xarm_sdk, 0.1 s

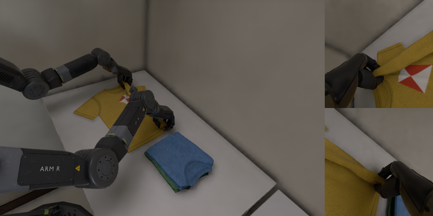R 616 -13 28, 3 0 -100, 100 0 3, 4, tips 16 40 123, 21 58 125, 4 60 125, -12 56 122, -28 57 109. L 617 329 27, 3 -1 -100, -100 0 -3, 3, tips 16 -41 123, 21 -59 125, 4 -60 125, -12 -55 122, -28 -57 109. Base. Camera 194 -532 682, 48 60 -64, 82 -57 8
right.set_servo_cartesian([616.5, -13.1, 27.8, 178.3, 0.0, 90.0])
right.set_gripper_position(37)
right.move_thumb(15.8, 39.9, 122.7)
right.move_index(21.1, 58.3, 124.7)
right.move_middle(4.3, 59.9, 124.5)
right.move_ring(-12.2, 55.6, 121.7)
right.move_little(-28.1, 57.5, 109.2)
left.set_servo_cartesian([617.3, 328.7, 27.3, -178.3, -0.3, -89.8])
left.set_gripper_position(30)
left.move_thumb(15.6, -41.0, 123.0)
left.move_index(20.9, -58.8, 125.1)
left.move_middle(4.3, -59.9, 124.9)
left.move_ring(-12.5, -55.4, 121.6)
left.move_little(-27.7, -57.4, 109.2)
base.move(0.0, 0.0, 0.0)

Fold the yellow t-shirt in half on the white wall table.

right.set_servo_cartesian([616.5, -12.4, 27.5, 178.3, 0.0, 90.0])
right.set_gripper_position(0)
right.move_thumb(15.7, 44.3, 120.8)
right.move_index(20.9, 54.5, 123.5)
right.move_middle(4.3, 58.7, 123.7)
right.move_ring(-12.2, 56.2, 121.6)
right.move_little(-28.0, 57.9, 109.3)
left.set_servo_cartesian([616.4, 328.2, 28.2, -178.3, -0.4, -89.8])
left.set_gripper_position(0)
left.move_thumb(15.6, -47.0, 121.0)
left.move_index(20.6, -55.2, 123.9)
left.move_middle(4.3, -58.5, 124.5)
left.move_ring(-12.4, -55.3, 121.4)
left.move_little(-27.5, -58.2, 109.2)
base.move(0.0, -0.1, 0.0)
